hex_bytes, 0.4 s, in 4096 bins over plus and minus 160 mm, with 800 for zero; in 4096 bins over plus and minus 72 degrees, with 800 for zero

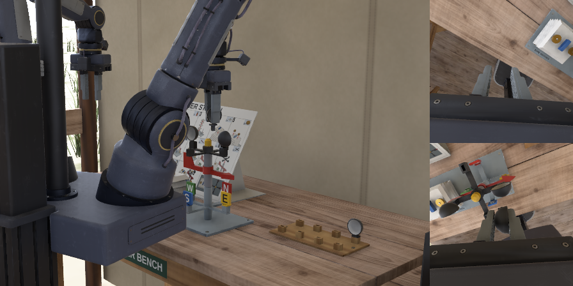R -5 241 1582, 1 100 0, 47 -1 -88, 20. L -358 218 1846, 0 100 0, 94 0 -35, 31. Base. Camera 533, 0 19 98, 100 0 0

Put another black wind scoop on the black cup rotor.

6346479CD80080D6B3FFF8067FB803800800800B90800800800
